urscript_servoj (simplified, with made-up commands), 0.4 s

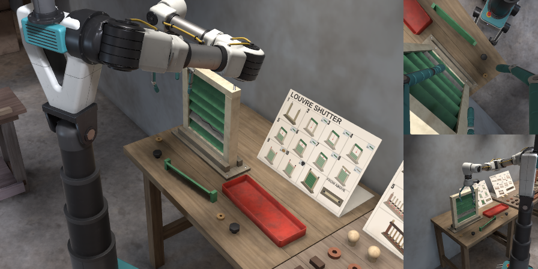R joints 67 32 -77 120 72 -99 -1, 477 -44 313, 1 0 -100, 8 100 1, 120, tips 0 -67 199, 57 33 200, -57 33 200. Torso joints 514. Base. Camera -870 -965 1206, 71 42 -56, 52 -86 0
servoj([1.1684, 0.5671, -1.3520, 2.0957, 1.2602, -1.7291, -0.0224])
rq_move(80)
set_thumb([0.000, -0.067, 0.199])
set_index([0.057, 0.033, 0.200])
set_middle([-0.057, 0.033, 0.200])
set_torso([0.514])
set_base([0.000, 0.000, 0.0000])

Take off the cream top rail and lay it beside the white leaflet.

servoj([1.3232, 0.6806, -1.3056, 2.0941, 1.4536, -1.7569, 0.8058])
set_thumb([0.000, -0.066, 0.200])
set_base([0.000, 0.000, 0.0004])
